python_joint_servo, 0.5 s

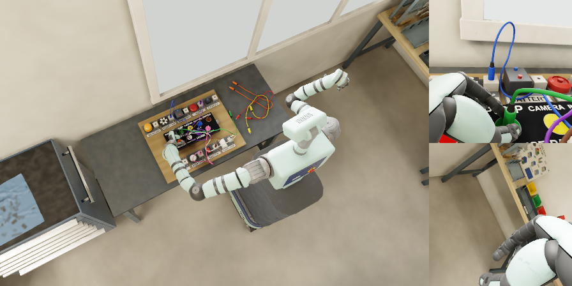R joints 68 4 65 132 -36 -122 8, 270 -518 1060, -25 -4 -97, 17 -99 0, 11, tips 13 23 104, 13 55 105, 5 37 62. L joints 12 72 -16 81 140 -42 5, 507 435 882, 16 -75 -64, -98 -21 0, 5, tips 16 -28 103, 13 -55 105, 6 -38 52. Torso joints 243. Base. Camera -150 704 2694, 26 -22 -94, -47 -88 7
right.servo_j([1.193, 0.077, 1.140, 2.311, -0.630, -2.123, 0.147])
right.gripper.move(0.011)
right.move_thumb(0.013, 0.023, 0.104)
right.move_index(0.013, 0.055, 0.105)
right.move_middle(0.005, 0.037, 0.062)
left.servo_j([0.208, 1.265, -0.275, 1.411, 2.448, -0.726, 0.087])
left.gripper.move(0.005)
left.move_thumb(0.016, -0.028, 0.103)
left.move_index(0.013, -0.055, 0.105)
left.move_middle(0.006, -0.038, 0.052)
torso.move(0.243)
base.move(0.000, 0.000, 0.000)

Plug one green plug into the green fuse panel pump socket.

right.move_index(0.013, 0.056, 0.105)
left.servo_j([0.194, 1.326, -0.231, 1.418, 2.496, -0.781, 0.120])
left.gripper.move(0.006)
left.move_thumb(0.015, -0.026, 0.104)
left.move_middle(0.006, -0.037, 0.054)
